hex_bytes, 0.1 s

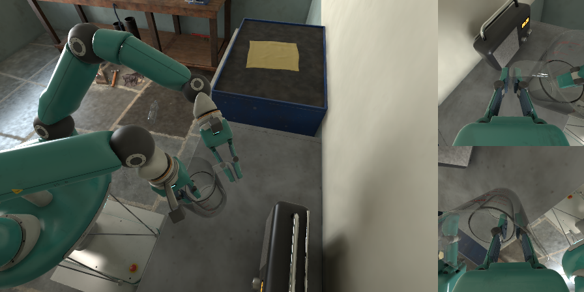R -80 516 234, 30 95 5, -87 30 -40, 15. L 29 482 273, 40 53 -75, -92 22 -33, 8. Camera 662, -1 80 60, 100 2 0

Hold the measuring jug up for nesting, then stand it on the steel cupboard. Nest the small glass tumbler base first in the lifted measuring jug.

8037F6751800800800D7F800800800800800800FEE
